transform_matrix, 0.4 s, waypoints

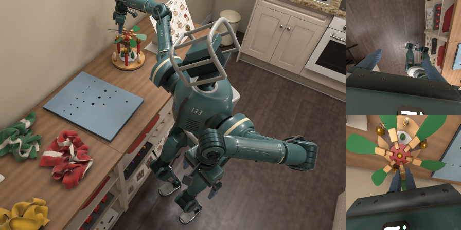R -18 -776 228, 8 -5 -100, 65 76 1, 13. L 333 303 449, 0 0 -100, 0 -100 0, 110. Base. Camera 674 512 1232, -43 -46 -78, -79 61 8
right matrix: -0.759 0.646 0.079 -0.018 0.644 0.763 -0.050 -0.776 -0.093 0.013 -0.996 0.228; gripper: 0.013
left matrix: 1.000 0.001 0.000 0.333 0.001 -1.000 0.000 0.303 0.000 0.000 -1.000 0.449; gripper: 0.110
base: 0.000 0.000 0.000

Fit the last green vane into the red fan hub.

right matrix: -0.759 0.647 0.079 -0.018 0.645 0.763 -0.051 -0.777 -0.093 0.012 -0.996 0.217; gripper: 0.000
left matrix: 1.000 0.001 0.000 0.333 0.001 -1.000 0.000 0.303 0.000 0.000 -1.000 0.448
